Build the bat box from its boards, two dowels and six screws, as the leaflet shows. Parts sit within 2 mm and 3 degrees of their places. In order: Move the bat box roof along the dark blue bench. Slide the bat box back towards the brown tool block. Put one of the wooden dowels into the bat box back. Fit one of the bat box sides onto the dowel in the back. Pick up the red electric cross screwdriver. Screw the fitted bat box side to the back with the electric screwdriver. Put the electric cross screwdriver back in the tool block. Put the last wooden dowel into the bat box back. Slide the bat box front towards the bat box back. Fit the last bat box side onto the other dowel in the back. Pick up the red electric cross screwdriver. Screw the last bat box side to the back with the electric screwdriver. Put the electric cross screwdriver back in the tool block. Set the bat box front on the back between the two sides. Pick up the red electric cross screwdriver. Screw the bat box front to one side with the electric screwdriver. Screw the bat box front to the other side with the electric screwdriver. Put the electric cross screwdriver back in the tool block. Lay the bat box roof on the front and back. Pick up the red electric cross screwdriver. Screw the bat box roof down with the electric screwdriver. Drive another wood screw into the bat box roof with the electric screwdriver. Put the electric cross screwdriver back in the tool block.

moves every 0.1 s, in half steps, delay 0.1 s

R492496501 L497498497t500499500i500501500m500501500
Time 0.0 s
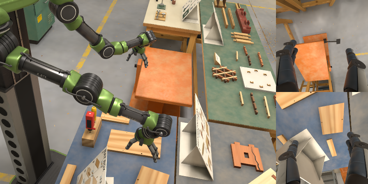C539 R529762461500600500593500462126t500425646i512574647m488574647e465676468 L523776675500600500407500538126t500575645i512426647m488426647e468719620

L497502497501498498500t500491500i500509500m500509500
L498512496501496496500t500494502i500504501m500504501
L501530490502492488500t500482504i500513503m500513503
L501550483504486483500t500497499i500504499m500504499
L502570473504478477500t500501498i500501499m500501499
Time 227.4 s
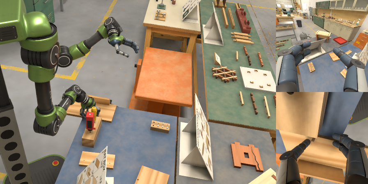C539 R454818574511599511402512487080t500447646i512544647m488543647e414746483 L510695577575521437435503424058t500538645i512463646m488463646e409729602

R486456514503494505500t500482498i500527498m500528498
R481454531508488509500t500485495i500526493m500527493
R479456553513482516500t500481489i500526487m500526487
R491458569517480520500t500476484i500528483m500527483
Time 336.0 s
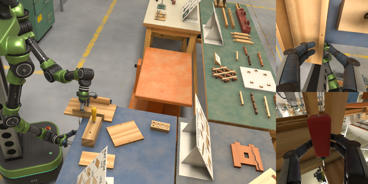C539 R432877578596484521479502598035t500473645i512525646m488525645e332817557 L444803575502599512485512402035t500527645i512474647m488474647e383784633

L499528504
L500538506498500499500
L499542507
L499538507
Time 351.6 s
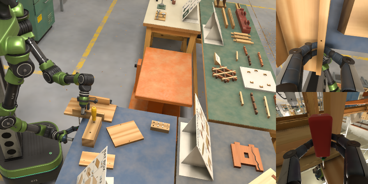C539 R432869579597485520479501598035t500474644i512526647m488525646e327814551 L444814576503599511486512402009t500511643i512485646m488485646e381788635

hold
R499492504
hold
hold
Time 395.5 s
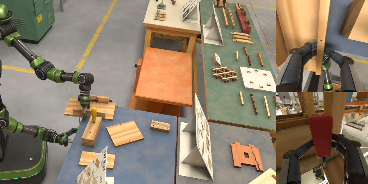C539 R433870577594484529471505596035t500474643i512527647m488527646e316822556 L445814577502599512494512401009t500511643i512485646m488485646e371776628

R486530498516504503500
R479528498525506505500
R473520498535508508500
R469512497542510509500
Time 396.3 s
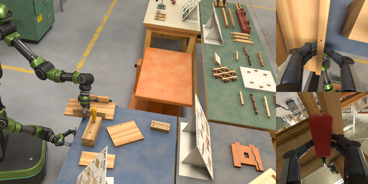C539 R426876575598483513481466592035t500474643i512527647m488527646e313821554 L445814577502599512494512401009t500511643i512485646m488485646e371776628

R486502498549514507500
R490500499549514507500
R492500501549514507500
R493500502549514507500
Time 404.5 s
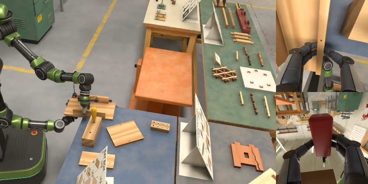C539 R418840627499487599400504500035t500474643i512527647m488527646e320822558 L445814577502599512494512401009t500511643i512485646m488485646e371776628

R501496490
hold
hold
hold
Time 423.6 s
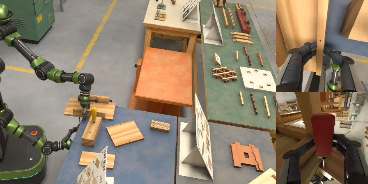C539 R433866579562485577422501562035t500476642i512528647m488528647e318822559 L445814577502599512492512401008t500510642i512484646m488484647e371776628

hold
hold
hold
hold
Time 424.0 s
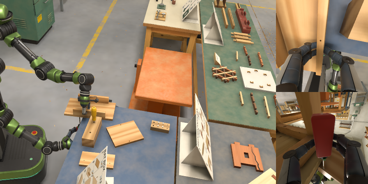C539 R433866579562485577422501563035t500476642i512529648m488528647e318822559 L445814577502599512492512401008t500510642i512484646m488484647e371776628

hold
hold
hold
hold
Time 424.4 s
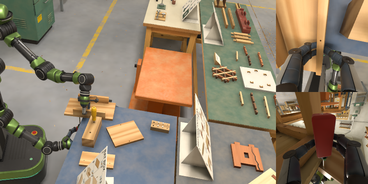C539 R433866579562485577422501563035t500477642i512529648m488528647e318822559 L445814577502599512492512401008t500510642i512484646m488484647e371776628

hold
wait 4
R500492503
R500494503
R500502503
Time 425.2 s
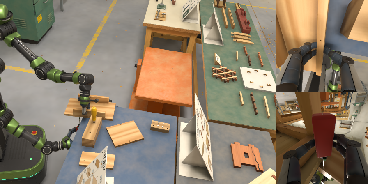C539 R433866579562484577422501563035t500477642i512529648m488528647e318822559 L445814577502599512492512401008t500510642i512484646m488484647e371776628

R500510503
R499526502
R497540503
R496546502 L495526506
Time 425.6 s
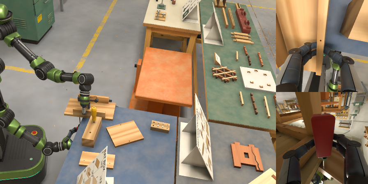C539 R433869579561484578421502562035t500476642i512528647m488528647e322822558 L445814577503599512492512401008t500510642i512484646m488484647e371776628

R499538502 L496520505
R499524502 L496514505
R499512502 L496506502500500500500
L497502497500502500500
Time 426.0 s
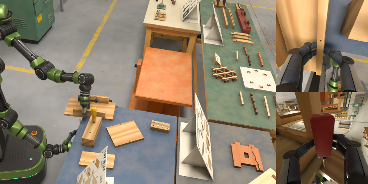C539 R433874579560484578421502561035t500476643i512528647m488528647e326822557 L445814577502599512492512401009t500510642i512484646m488484647e371776628

L495498493498506499500
L493498489500508500500
L493498486498510499500
L493500486500510500500
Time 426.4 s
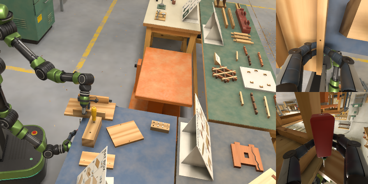C539 R433874580560485578421502561035t500476643i512528647m488528647e326822558 L445814576503599512489513401009t500510643i512484647m488484647e371776627

L493500489
L494500492500506500500
hold
hold
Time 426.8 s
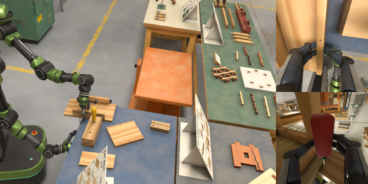C539 R433874579560485578421502561035t500476643i512528647m488528647e326822558 L444814575503599513486513402009t500510643i512484647m488484647e371775627

hold
Lt500478488i500523490m500523490
Lt500492497i500508498m500508498
Lt500501500i500499500m500499500
L497500500t500502500i500498500m500498500
Lt500503500i500498500m500498500
Lt500504500i500497499m500497499
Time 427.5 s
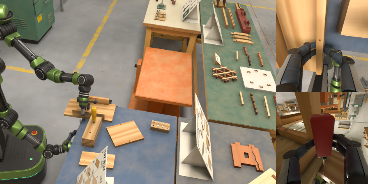C539 R433874579560485578421502561035t500476643i512528647m488528647e326822558 L444814575503599512486513402014t500512643i512480647m488481648e371775627

Lt500512501i500492499m500491499
Lt500512502m500493499
Lt500509502i500496500
Lt500505501
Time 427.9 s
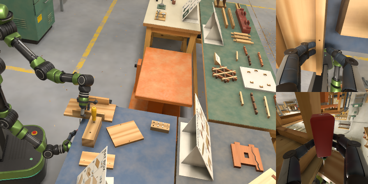C539 R433874579560485578421502561035t500476643i512528647m488528647e326822557 L444814575503599512485513402032t500523644i512474646m488474647e371775627

hold
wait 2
L497496500
L497494500
L497482500
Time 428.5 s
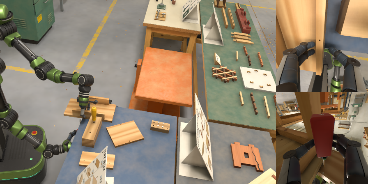C539 R433874579560485578421502561035t500476643i512528647m488528647e326822558 L444814575503599512485513402036t500527645i512473646m488474646e371775627

L496470499
L495456496
L497450495
L497454495
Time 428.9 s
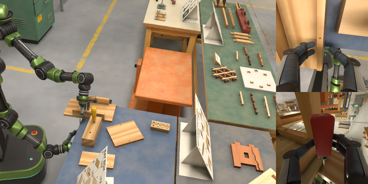C539 R433874579560485578421502561035t500476643i512528647m488528647e326822558 L444808574503599512485513402036t500527645i512473646m488474646e372773626

L497464497
hold
hold
hold
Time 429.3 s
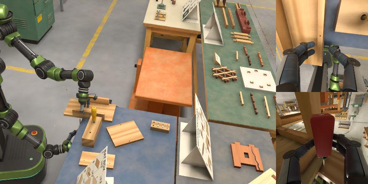C539 R433874579560485578421502561035t500476643i512528647m488528647e326822558 L444804573503599512485513402036t500527645i512473646m488474646e373771625

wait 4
R497498497497500497500 L511476518493496502500
R495498490494502495500 L525456532488490505500
R491496477485502490500 L538440551482486506500
R487494463477502483500 L540444558482486503500
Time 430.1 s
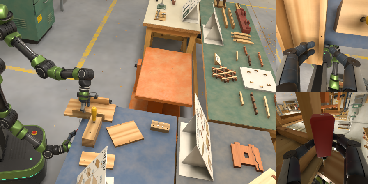C539 R433874578560485578421505562035t500476643i512528647m488528647e326822557 L446800576502600509488509401036t500527645i512473646m488474646e375769628

R481492448468502476500 L528462547486490501500
R476488435464502472500
R474484428461504469500
R471478423461504469500
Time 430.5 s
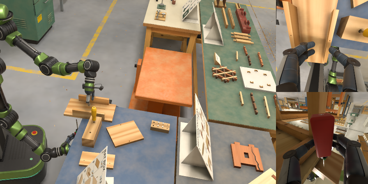C539 R430873570560491580424525560035t500476643i512528647m488528647e326822557 L451795582500600501493501400036t500527645i512473646m488474646e378769632

R468474423461504469500
R465468421461504469500
R464462419459504468500
R461458417459504468500t500531486i500470489
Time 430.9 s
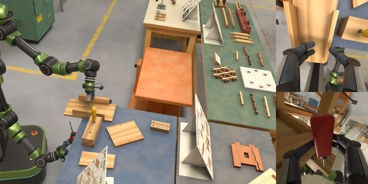C539 R425870557561498579432550553035t500476643i512528647m488528647e324822556 L451795583500600501494501400036t500527645i512473646m488474646e378769632

R458450417459504468500
R458444417461504469500
R456436418459504471500
R456430418458504472500
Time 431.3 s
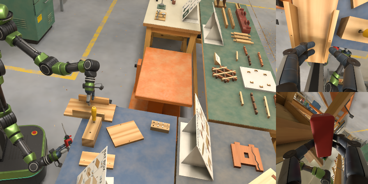C539 R419862543563506577444572540035t500476642i512528647m488528647e323822556 L451795583500600501494501400036t500527645i512473646m488474646e378769632

R458424420457504474500
R460418424455504475500
R463412429454504477500
R466406435453504478500
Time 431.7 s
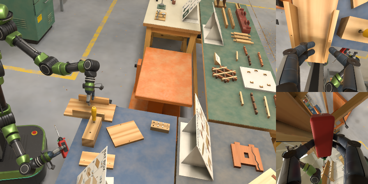C539 R413851530567515573457587522035t500476642i512528647m488528647e322822557 L451795583500600501494501400036t500527645i512473646m488474646e378769632

R471402441453504478500
R477398447453504481500
R483396455453504481500
R490394463453504481500
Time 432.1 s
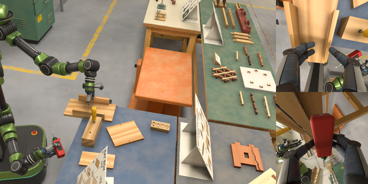C539 R409836520571526566467594498035t500476642i512528647m488528647e322822557 L451795583500600501494501400036t500527645i512473646m488474646e378769632

R496392471453504481500
R504392477453504481500
R512392486453504481500
R518394494454502480500
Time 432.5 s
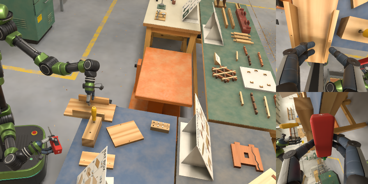C539 R409819514575535556476593473035t500476642i512528647m488528647e323822555 L451795583500600501494501400036t500527645i512473646m488474646e378769632

R526394501453502478500
R532396506454502477500
R538398511455504475500
R543402518455504475500
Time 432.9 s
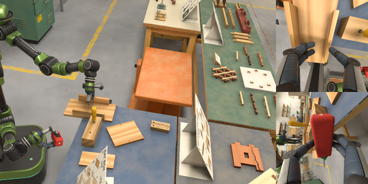C539 R413803514580539545486585450035t500476642i512528647m488528647e325821551 L451795583500600501494501400036t500527645i512473646m488474646e378769632

R547406522455504475500
R552408526457504474500
R556414529457504474500
R559418532455504472500
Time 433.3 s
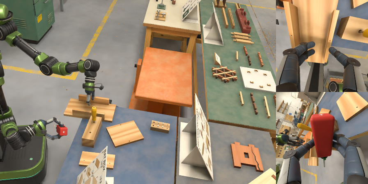C539 R422788517586538534496572430035t500476642i512528647m488528647e329821547 L451795583500600501494501400036t500527645i512473646m488474646e378769632

R562422535455504472500
R564428536455506472500
R565434534457508474500
R568440534457508474500
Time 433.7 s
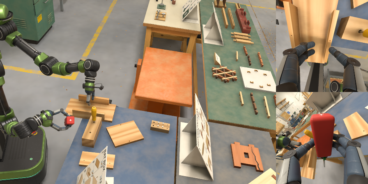C539 R433776522592531522503552415035t500476643i512528647m488528647e335820544 L451795583500600501494501400036t500527645i512473646m488474646e378769632

R567446533457510477500
R568454531456512478500
R565464529454514480500
R565470526455516482500
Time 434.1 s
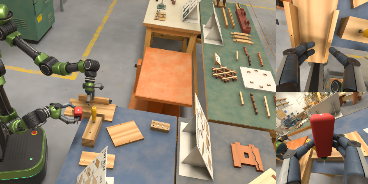C539 R444768527597523510503530405035t500476643i512528647m488528647e341818543 L451795583500600501494501400036t500527645i512473646m488474646e378769632

R558482521455516485500
R553492518459516489500
R539504512467514493500
R529512509474510496500
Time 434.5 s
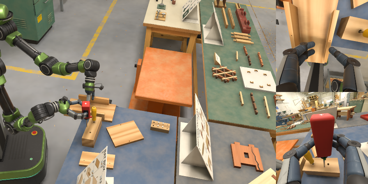C539 R454765530599516497496506400035t500476643i512528647m488528647e345818545 L451795583500600501494501400036t500527645i512473646m488474646e378769632

R515516504484506497500
R506514502t500532485m500471489
hold
R497502503
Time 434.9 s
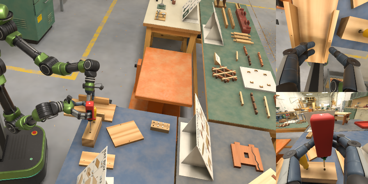C539 R457768530599513492492497400035t500476642i512528647m488528647e344818546 L451795583500600501494501400036t500527645i512473646m488474646e378769632

hold
R497498503
hold
hold
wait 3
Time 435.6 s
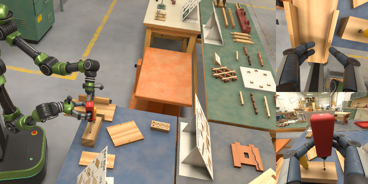C539 R457768530599514492492497400035t500476642i512528647m488528647e344818547 L451795583500600501494501400036t500527645i512473646m488474646e378769632

R496494502
hold
R495494503
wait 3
R496498502
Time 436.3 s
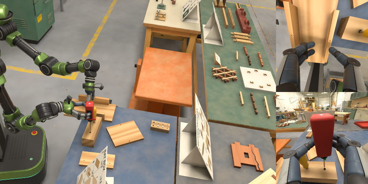C539 R457768531599514492492497400035t500476642i512528647m488528647e344818547 L451795583500600501494501400036t500527645i512473646m488474646e378769632

R496502502499500502500
R496508502
R496516502
R496522502499500502500
R496528502
